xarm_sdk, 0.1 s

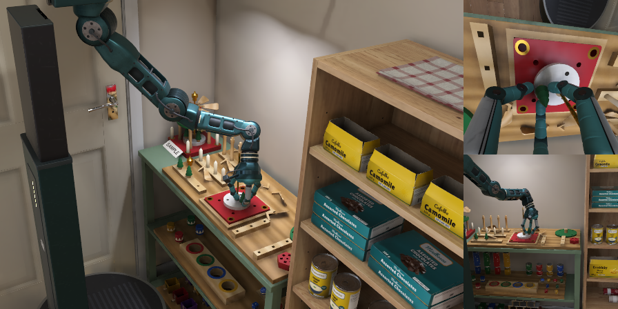R 457 -299 78, -2 13 -99, 38 92 11, 29, tips 0 -23 152, 20 11 152, -20 12 152. Base. Camera -426 -1694 1193, 44 75 -50, 87 -49 4
arm.set_servo_cartesian([456.6, -299.0, 78.4, 173.7, -3.9, 157.9])
arm.set_gripper_position(169)
arm.move_thumb(0.0, -22.9, 151.7)
arm.move_index(19.9, 11.5, 152.2)
arm.move_middle(-20.0, 11.6, 151.7)
base.move(0.0, 0.0, 0.0)

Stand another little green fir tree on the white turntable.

arm.set_servo_cartesian([456.6, -299.1, 79.5, 173.7, -3.9, 157.9])
arm.set_gripper_position(184)
arm.move_thumb(0.0, -24.7, 152.6)
arm.move_index(21.2, 11.8, 152.2)
arm.move_middle(-21.1, 11.9, 152.6)
